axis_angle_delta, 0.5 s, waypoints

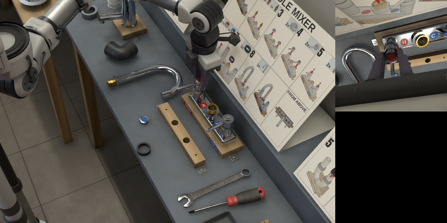R 716 -105 123, 0 1 -100, 0 -100 -1, 26. Base. Camera 214 -896 1108, 29 57 -77, 90 -45 0

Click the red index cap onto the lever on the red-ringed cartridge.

position: -0.1 0.0 -0.1; rotation: 0.32 0.95 -0.06 0.3; gripper: 0.0
base: 0.0 0.0 0.0
